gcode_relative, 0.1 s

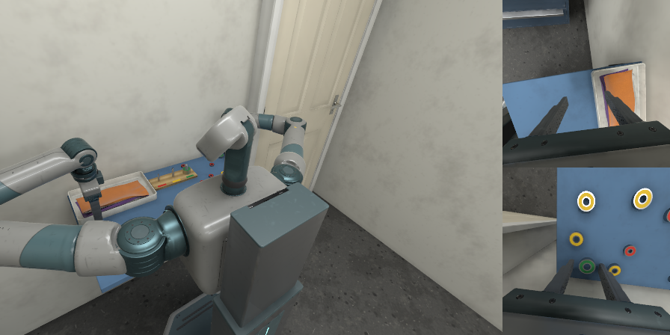R 671 -396 817, 18 0 -98, 0 100 0, 60. L 461 284 912, 17 0 -99, 99 1 17, 90. Base. Camera -339 334 1620, 59 -57 -57, -62 -77 14

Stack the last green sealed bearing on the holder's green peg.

G4 P0
